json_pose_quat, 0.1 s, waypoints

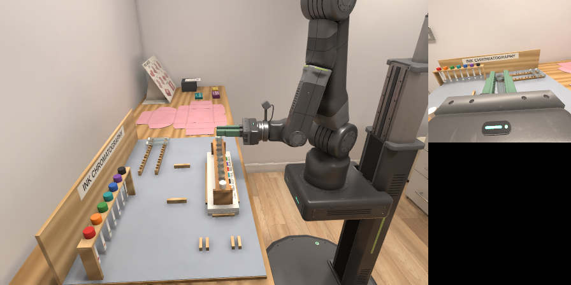R 443 16 188, 100 -9 0, -9 -100 0, 18. Base. Camera 479 782 539, -2 -89 -46, -100 3 -3
{"arm": {"position": [0.443, 0.016, 0.188], "rotation": [0.030, 0.706, -0.033, 0.707], "gripper": 0.018}, "base": [0.000, 0.000, 0.000]}

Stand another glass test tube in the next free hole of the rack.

{"arm": {"position": [0.443, 0.016, 0.168], "rotation": [0.034, 0.708, -0.033, 0.705], "gripper": 0.000}, "base": [0.000, 0.001, 0.000]}
